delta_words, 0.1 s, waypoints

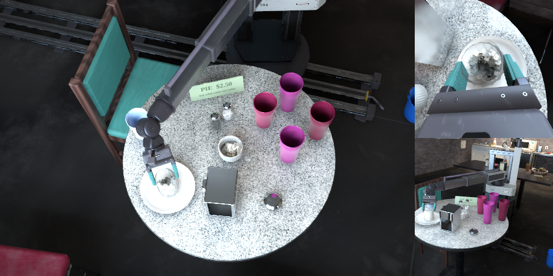R -257 1616 600, 24 63 -74, -95 0 -31, 71. Base. Camera 1708, -6 91 42, 100 7 0

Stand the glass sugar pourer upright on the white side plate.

R left 1 down 3 near 1 tipaway 0 open 23 B500500500
